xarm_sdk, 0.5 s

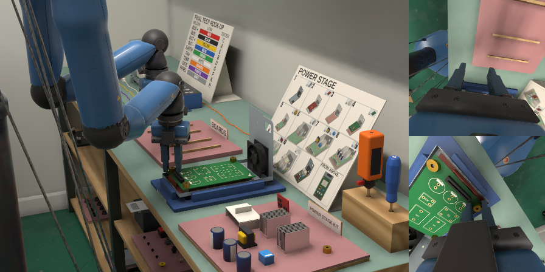R 343 67 60, 0 0 -100, -86 50 0, 23. L 368 252 137, 0 0 -100, 100 0 0, 50. Base. Camera -138 -1462 704, 33 88 -33, 93 -36 -3
right.set_servo_cartesian([343.3, 66.7, 60.1, 179.8, -0.1, -120.2])
right.set_gripper_position(206)
left.set_servo_cartesian([368.3, 251.5, 136.7, -179.9, 0.0, 90.1])
left.set_gripper_position(453)
base.move(0.0, 0.0, 0.0)

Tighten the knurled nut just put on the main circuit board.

right.set_servo_cartesian([343.3, 67.7, 67.7, 179.8, -0.2, -69.8])
left.set_servo_cartesian([368.5, 251.8, 136.6, -179.9, 0.0, 90.0])
base.move(0.1, 0.0, 0.0)
